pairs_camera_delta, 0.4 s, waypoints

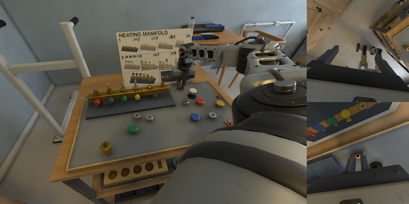R 153 -82 738, 0 73 69, 100 -5 6, 15. L -425 184 91, 0 73 69, 69 -50 53, 110. Base. Head -47 43. Camera 1269, 0 -73 -69

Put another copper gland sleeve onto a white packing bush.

R: position x=-7 y=-19 z=-22 rotation rx=+0.1 ry=-0.5 rz=-0.5 grip=-2 | base forward=+0 left=+0 turn_left=+0.0
